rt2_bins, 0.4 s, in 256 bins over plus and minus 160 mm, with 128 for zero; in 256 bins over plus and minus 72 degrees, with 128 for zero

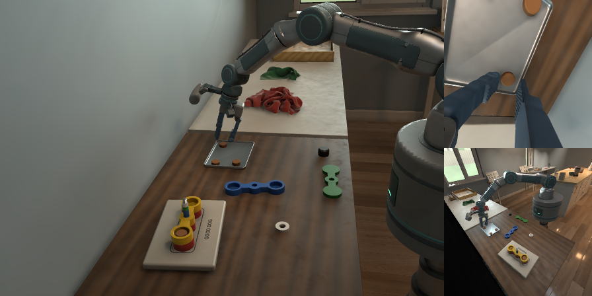R 776 -243 48, 28 6 -96, 94 19 29, 35. Base. Camera 233 1086 725, 33 -83 -45, -94 -35 -6

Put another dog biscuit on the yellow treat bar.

0 129 128 123 128 128 128 155 128 128 128
